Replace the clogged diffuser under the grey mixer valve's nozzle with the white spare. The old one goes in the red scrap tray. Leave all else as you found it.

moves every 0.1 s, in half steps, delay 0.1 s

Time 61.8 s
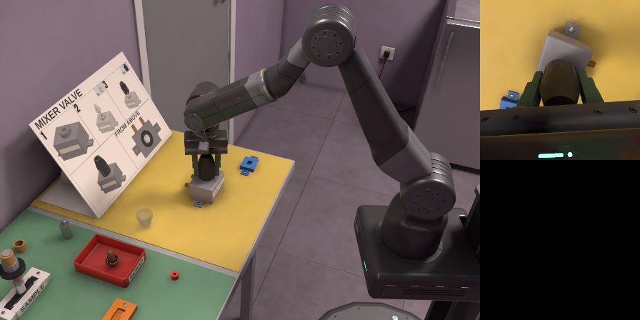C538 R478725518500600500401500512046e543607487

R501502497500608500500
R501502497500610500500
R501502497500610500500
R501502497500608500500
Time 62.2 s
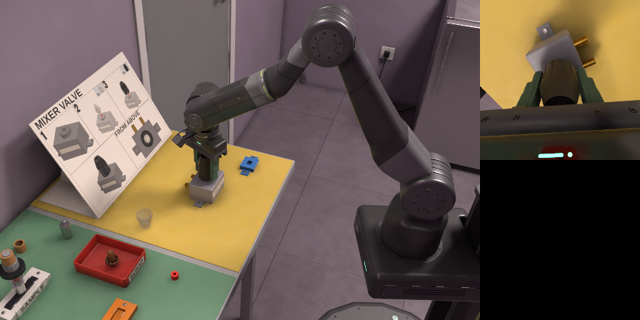C538 R478725518500600500441500581046e543607487

R501502497500602500512
R501502497500578500500
R501502497500544500500
R501502497500502500500
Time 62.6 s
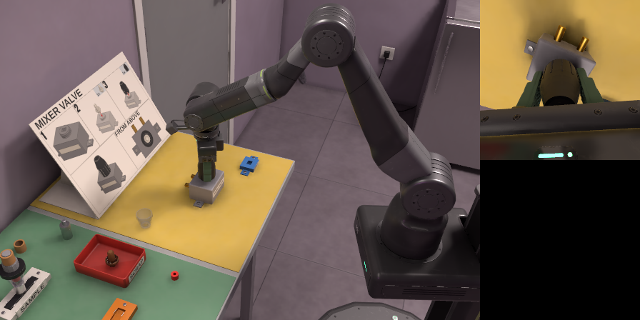C538 R478725518500600500493500600046e543607487

R501502497500468500500
R502498499500434500500
R503496501500410500500
R502496499500400500500
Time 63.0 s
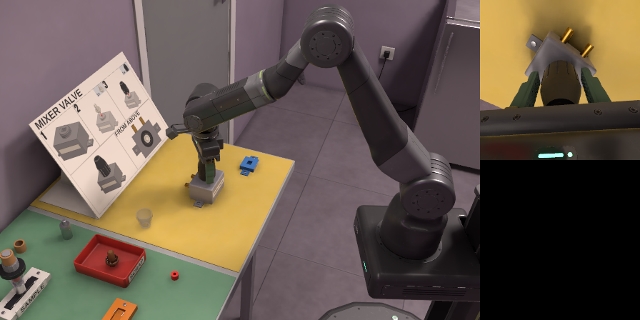C538 R478725518500600500451500587058e542607487

R502498499500398500500
R502498499500396500500
R502498499500398500500
R502498499500398500500
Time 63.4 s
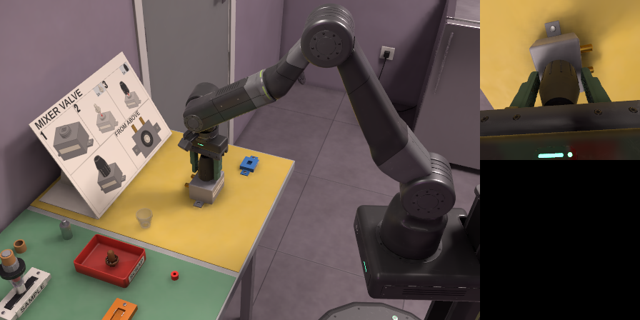C538 R478725518500600500404500528058e543607487

R502498499500398500500
R504498498500398500500
R504498498500398500500
R502498499500398500500
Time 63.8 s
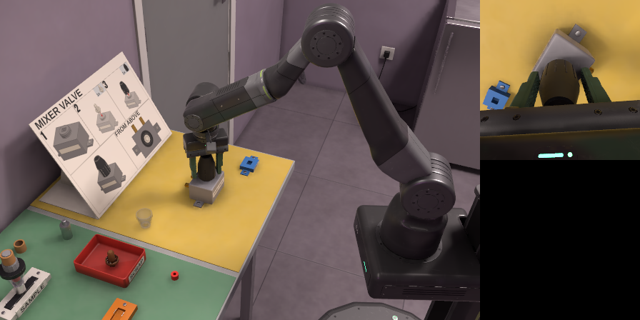C538 R478725518500600500412500453058e543607487

R502498499500398500500
R502498499500398500500
R502498499500398500500
R502498499500398500500
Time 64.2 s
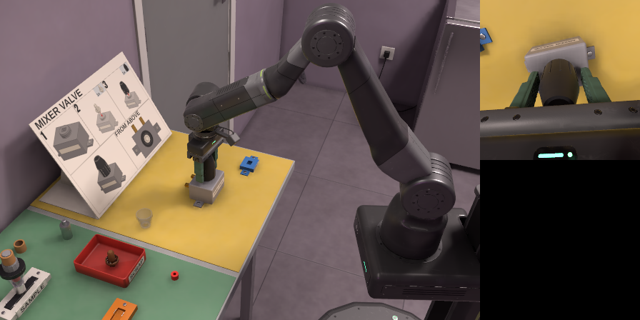C538 R478725518500600500469500405058e543607487

R502500499500398500500
R502500499502398499500
R502498499502398499500
R502498499500398500500
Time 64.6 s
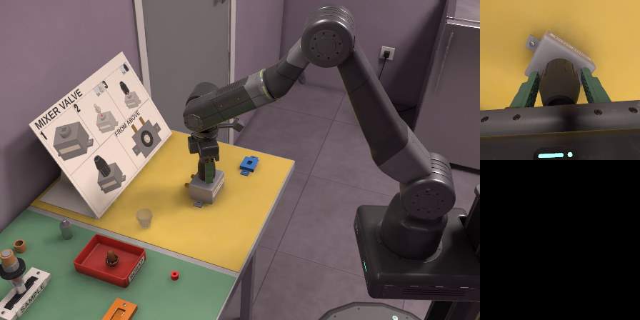C538 R478725518500600500544500410058e543607487

R502498499500398500500
R502498499500398500500
R502498499500402500460
R502498499500426500460
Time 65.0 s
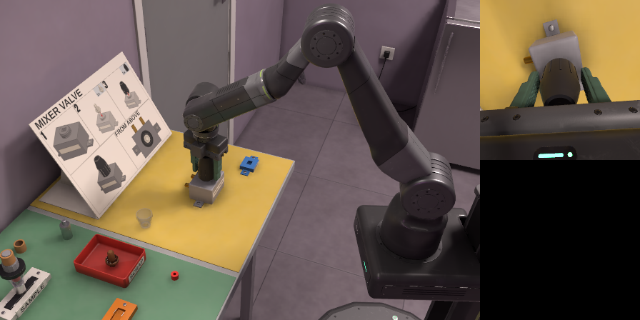C538 R478725518500600500594500466058e543607487

R502498499500456500460
R502498499500480500500
R500500500500494500490
R500500500500500500490
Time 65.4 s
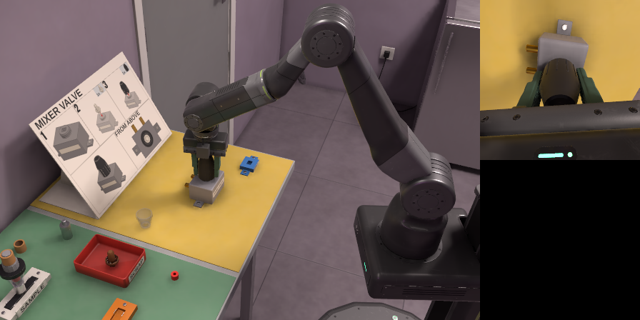C538 R478725518501600500599499486046e543607487

R500500500500500500490
hold
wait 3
R500500500501546502500
R500500500501590502500
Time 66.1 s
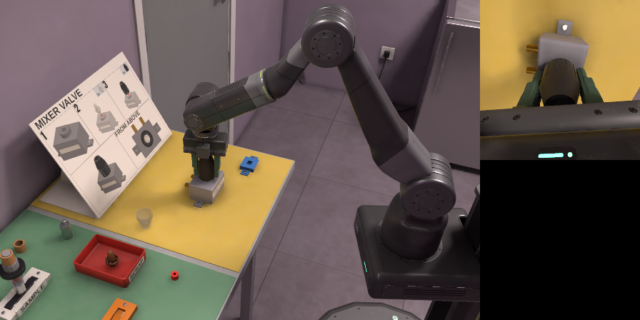C538 R478725518500600500596500473046e543607487

R500500500500606500500
R502500499501608502500
R502500499501608502500
R502500499501608502500
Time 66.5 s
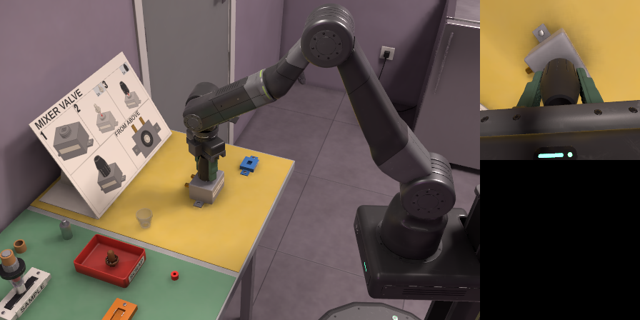C538 R478725518500600500548500412046e543607487

R502500499501606502500
R502500499500606500500
R502500499500606500500
R502500499500606500500
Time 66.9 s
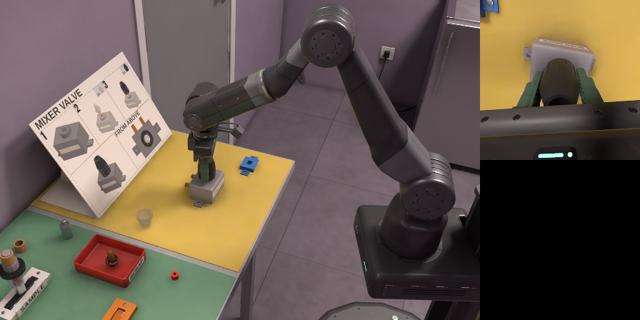C538 R478725518500600500470500405046e542607487

R501500497500606500500
R501500497502608499500
R501500497502608499500
R501500497502606499500
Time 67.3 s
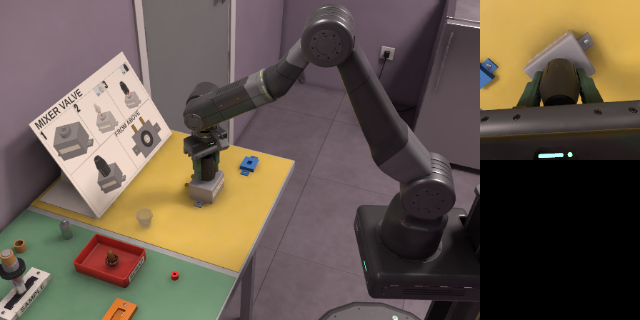C538 R478725518500600500410500456046e542607487

R501500497502606499500
R501500497500606500500
R501500497500606500500
R501500497500606500500
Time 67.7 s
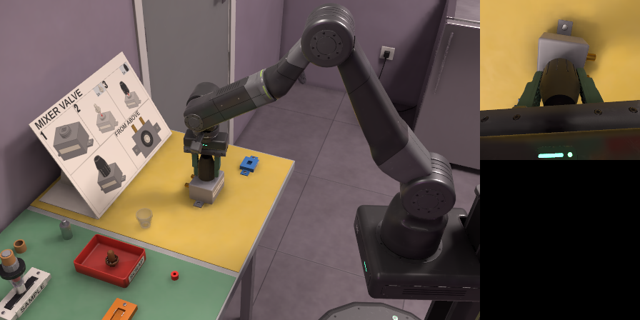C538 R478725519500600500406500533046e543607487

R500500496500608500500
R500500496500608500500
R500500496500606500500
R499500498500600500512
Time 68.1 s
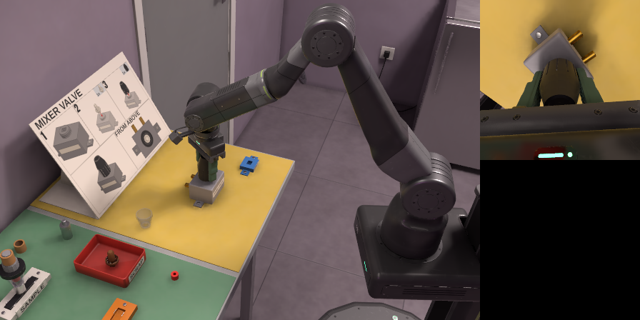C538 R479725518500600500459500591046e543607487

R499500498500576500500
R499500498500542500500
R499500498500502500500
R502498499500466500500
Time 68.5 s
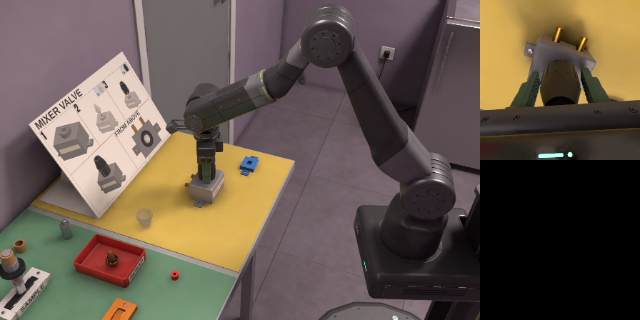C538 R478726518500600500491500600058e542608487

R504496498500432500500
R504498498500408500500
R502500499500400500500
R502498499500398500500
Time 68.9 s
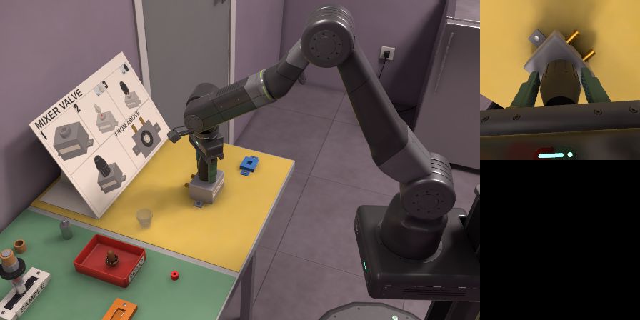C538 R478726518500600500435500576058e542607487

R502498499500398500500
R502498499500398500500
R502500499500398500500
R502498499500398500500
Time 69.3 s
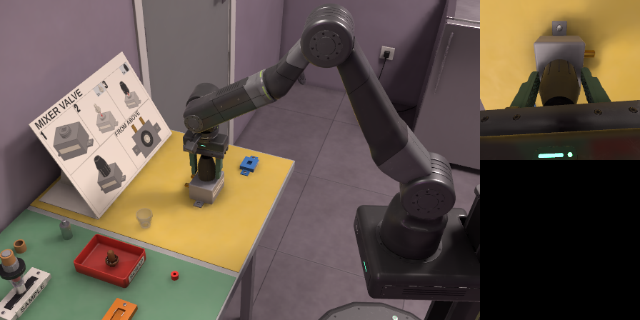C538 R478726518500600500400500509058e542607487

R502498499500398500500
R502498499500398500500
R502498499500398500500
R502498499500398500500
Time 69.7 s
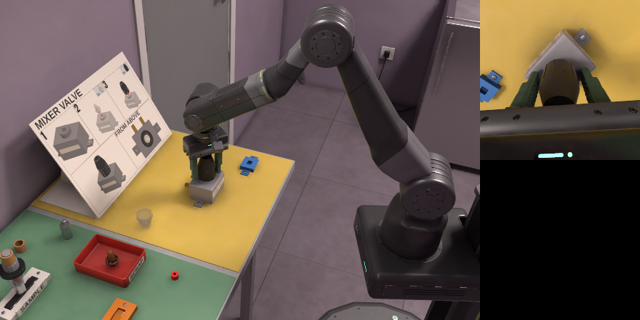C538 R478726518500600500422500437058e542607487

R502498499500398500500
R502500499500398500500
R502500499500398500500
R502498499500398500500
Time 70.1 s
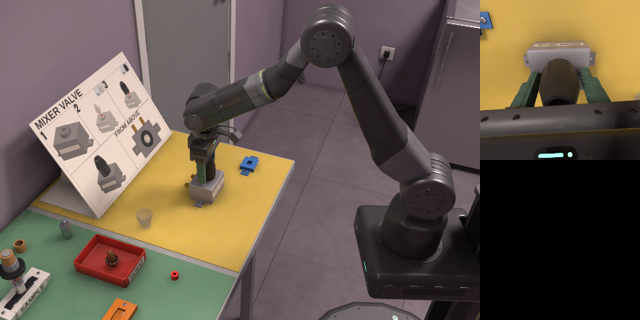C538 R478726518500600500488500401058e542608487

R502498499500398500500
R502498499501398502500
R502498499501398502500
R502498499500398500500
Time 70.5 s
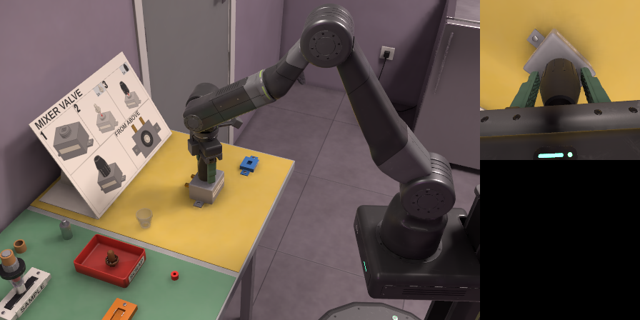C538 R478726518500600500561500420058e542607487

R502498499500398500500
R502500499500402500460
R502498499500426500460
R502498499500456500460
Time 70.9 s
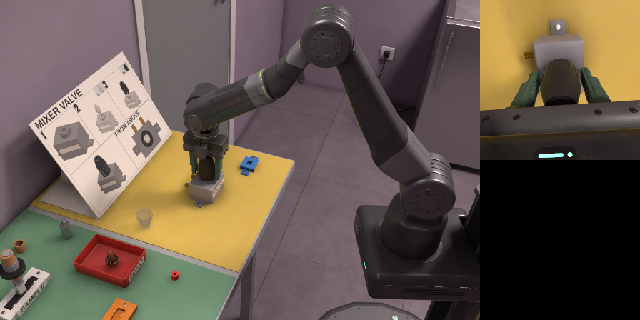C538 R478726518500600500597499477058e542608487

R502498499501480502500
hold
R502498499500498500490
R502498499500500500490
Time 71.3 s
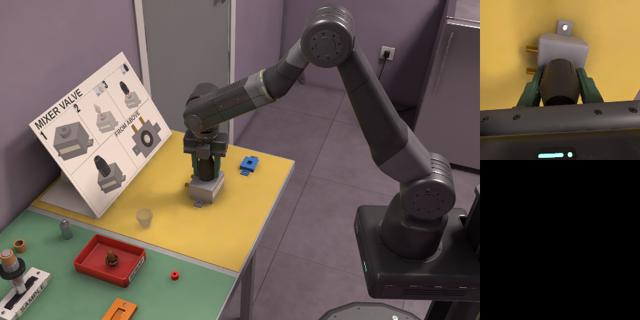C538 R478726518500600500599500486046e542608487

R502498499500500500490
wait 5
R501498497500546500500
R501500497500590500500
R502500499500604500500
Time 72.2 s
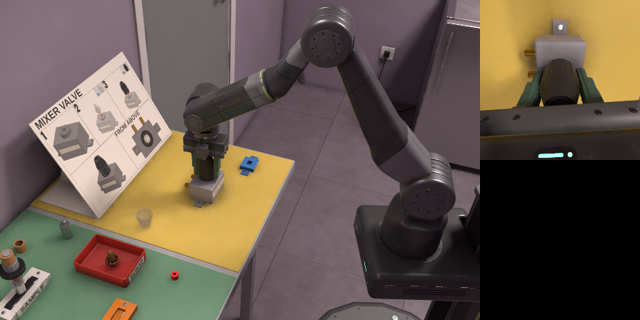C538 R478726518500600500589500455046e542607487

R502500499500606500500
R502500499500608500500
R502500499500608500500
R502500499500606500500
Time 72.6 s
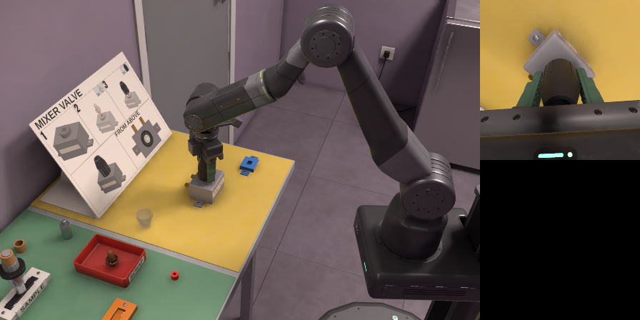C538 R478726518500600500529500404046e542607487

R501500497500606500500
R501500497500606500500
R501500497500606500500
R501500497500606500500
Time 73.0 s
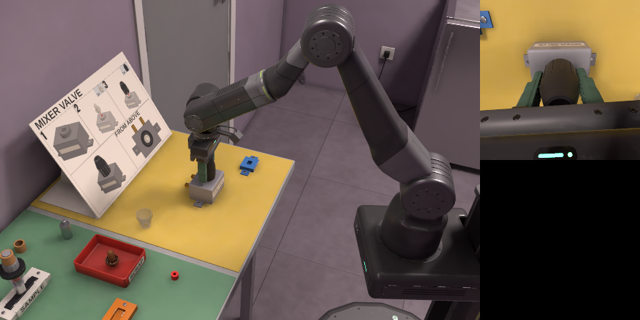C538 R478726518500600500452500412046e542608487

R501500497500606500500
R501500497500608500500
R501500497500608500500
R501500497500606500500
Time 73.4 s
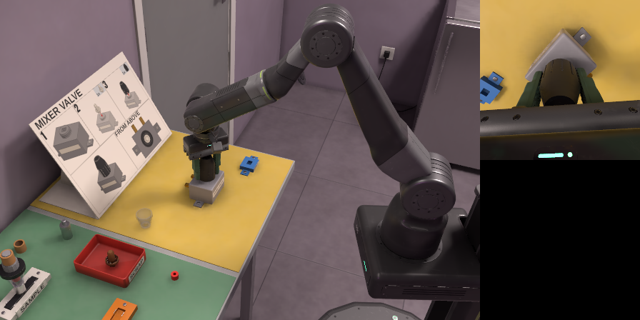C538 R478726518500600500403500475046e542608487

R501500497500606500500
R501500497500606500500
R501500497500606500500
R501500497500606500500
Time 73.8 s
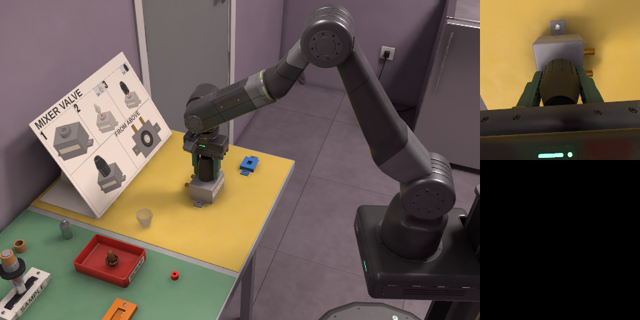C538 R478726518500600500414500552046e542608487

R501500497500608500500
R501500497500608500500
R501500497500602500512
R501500497500574500500
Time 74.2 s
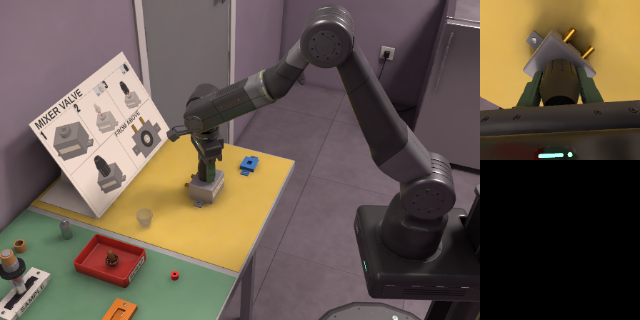C538 R478726518500600500477500597046e542608487

R499500498500542500500
R501498497500502500500
R502498499500466500500
R502498499500428500500
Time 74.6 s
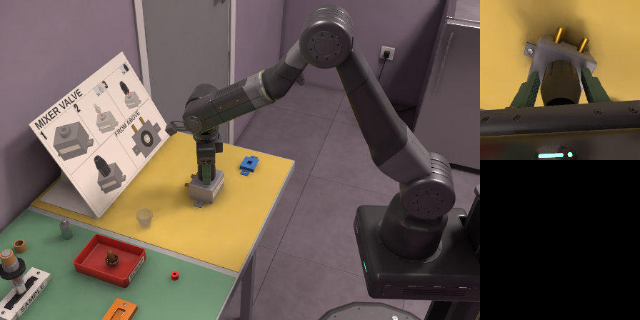C538 R478726518500600500483500598058e542608487

R502498499500402500500
R502498499500392500500
R502498499500390500500
R502498499500390500500
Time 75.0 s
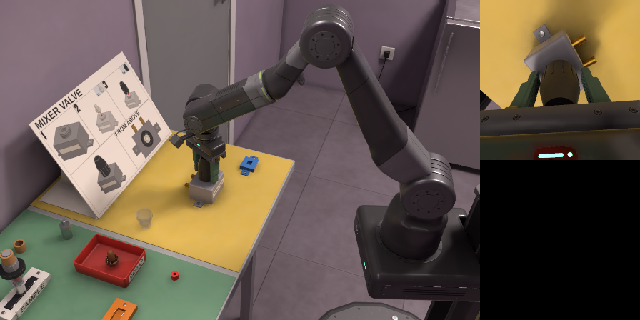C538 R478726518500600501419500558058e542608487

R502498499500392500500
R502500499500392500500
R502500499500390500500
R504498498500390500500
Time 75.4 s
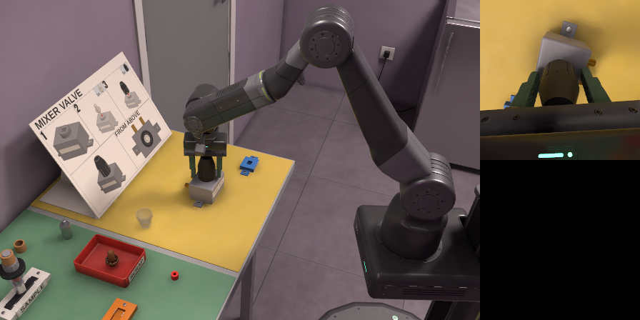C538 R478726518500600501402500480058e542608487

R502498499500390500500
R502498499500390500500
R502498499499390498500
R502498499500390500500
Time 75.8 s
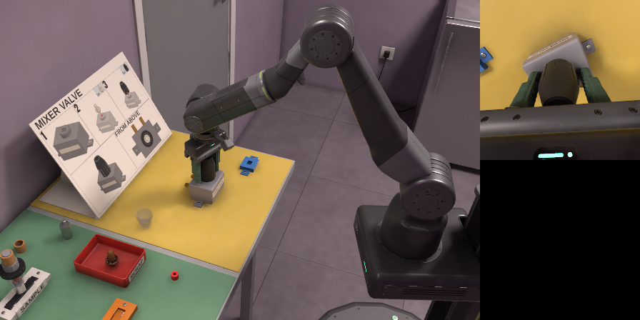C538 R478726518500600500449500414058e542608487

R502500499500390500500
R502498499500392500500
R502498499500392500500
R502498499500390500500
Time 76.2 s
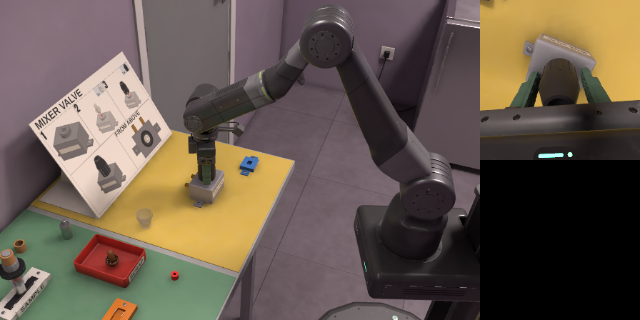C538 R478726518500600500528500404058e542608487

R502498499500390500500
R502498499500390500500
R502500499500390500500
R502500499500390500500
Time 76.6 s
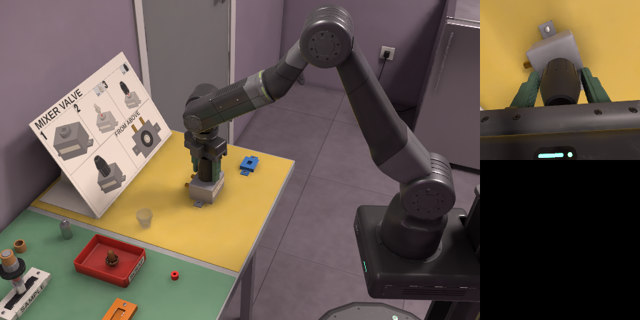C538 R478726518500600500590499457058e542608487

R502498499501390502500
R502498499501390502500
R504498498500392500500
R502498499500392500500
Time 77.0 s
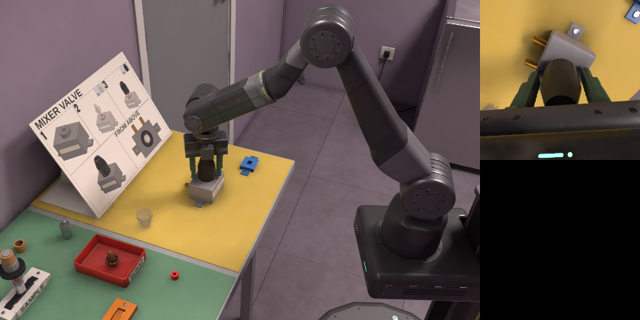C538 R478726518500600500593500537058e542608487

R502498499500396500460
R502498499500422500460
R502498499500454500460
R502500499500480500500
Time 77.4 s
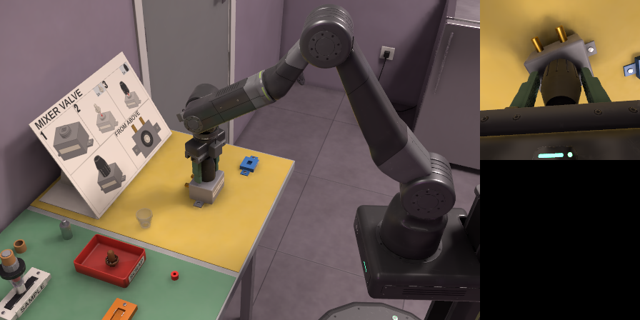C538 R478726518501600500557499582047e542608487

R502500499500494500460
R501500497500498500490
R501500497500500500490
R501500497500500500490
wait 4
R501500497501548502500
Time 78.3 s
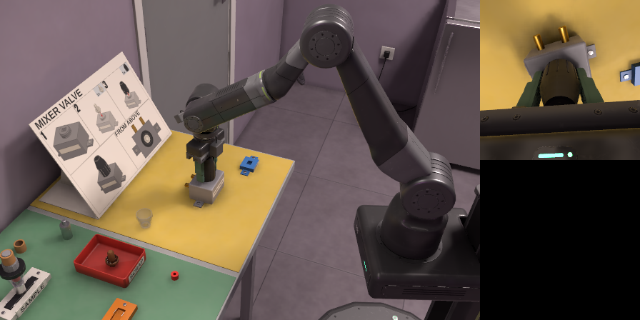C538 R478726518501600500554500584046e542608487

R501500497501594502500
R501500497500610500500
R501500497501612502500
R501500497501612502500
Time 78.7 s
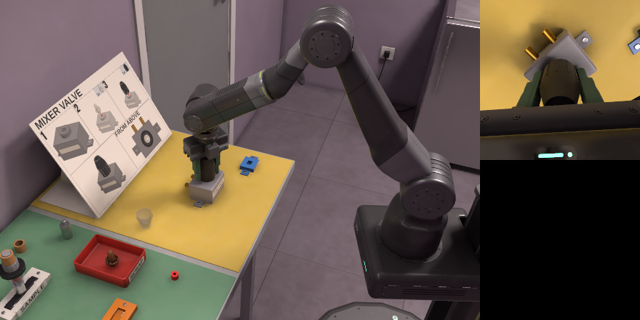C538 R478726518500600500594500534046e542608487

R501500497500612500500
R501500497500612500500
R501500497501612502500
R501500497500612500500
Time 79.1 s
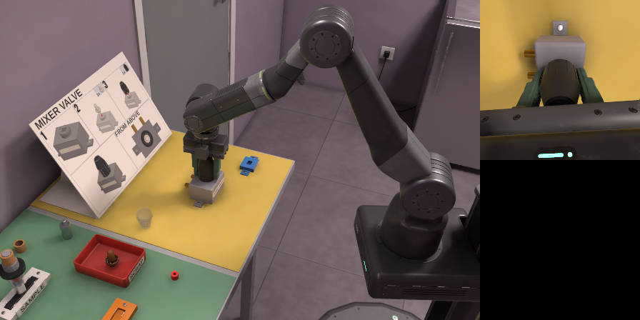C538 R478726518500600500589500454046e542608487

R501500497500612500500
R501500497500612500500
R501500497500614500500
R501500497502614499500
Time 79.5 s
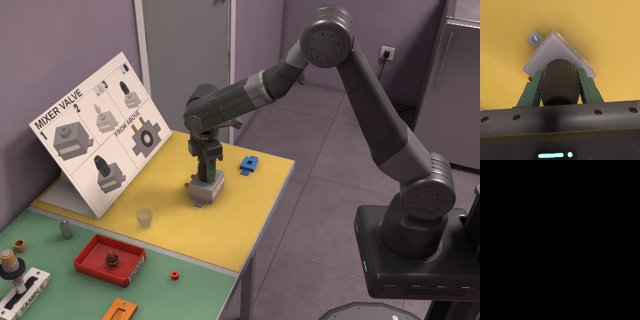C538 R478726518500600500526500403046e542608487

R501500497500612500500
R501500497500612500500
R501500497500612500500
R501500497500612500500
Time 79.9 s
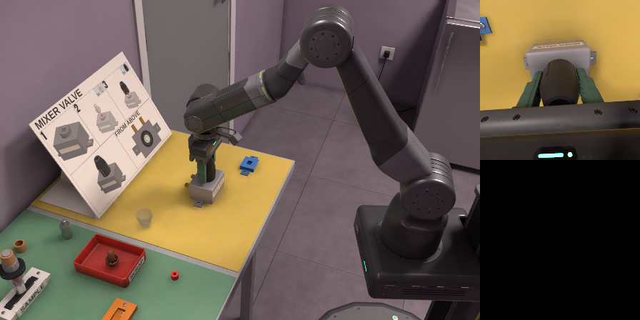C538 R478726518500600500445500416046e542608487

R501500497500612500500
R501500497500612500500
R501500497500610500500
R501500497500598500500
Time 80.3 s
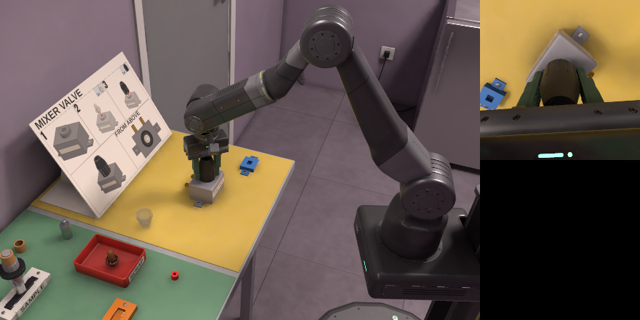C538 R478727518500600500401500484046e542608487

R501500497500586500500
R501500497500576500500
R502500499500566500500
R502500499500556500500
